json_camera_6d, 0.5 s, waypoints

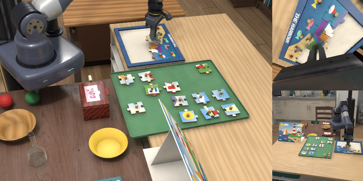R 85 -276 1743, -3 75 66, -44 58 -68, 11. Base. Camera 1011, 3 -75 -66
{"arm": {"position": [0.085, -0.276, 1.743], "rotation": [0.897, 0.315, -0.310, -0.441, 0.583, -0.682], "gripper": 0.011}, "base": [0.000, 0.000, 0.000]}

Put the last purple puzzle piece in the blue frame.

{"arm": {"position": [0.085, -0.277, 1.757], "rotation": [0.900, 0.311, -0.306, -0.435, 0.590, -0.680], "gripper": 0.000}, "base": [0.000, 0.000, 0.000]}
